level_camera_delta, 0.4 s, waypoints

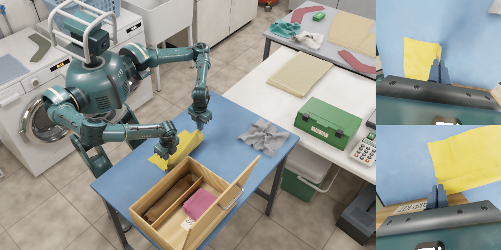R -140 1163 936, -12 98 13, 68 -1 74, 3. L 19 1163 1116, 0 100 -1, 74 -1 -67, 3. Base. Camera 2084, -3 72 70, 100 4 0

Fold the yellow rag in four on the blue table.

R479504520503500503503 L480504521499500500502 B500500500
